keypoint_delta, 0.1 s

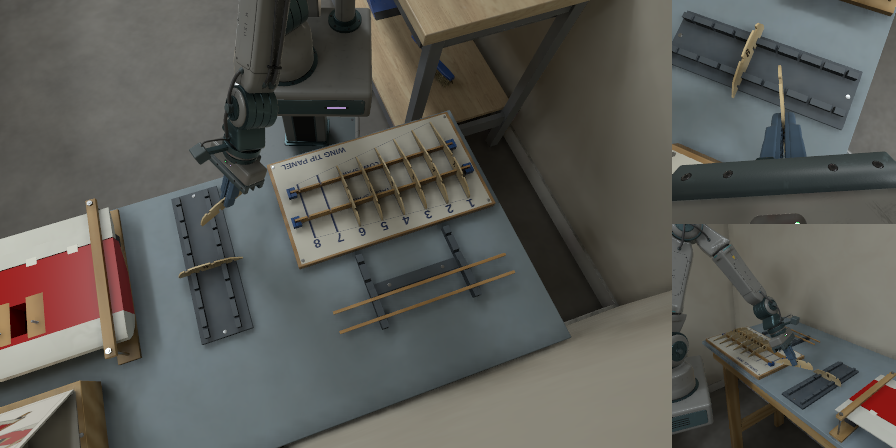R -229 763 361, -37 86 -36, -70 0 71, 2. Base. Camera 853, -1 93 37, 100 1 0

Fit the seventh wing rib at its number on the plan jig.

R523499510515500491517500480 B500500500
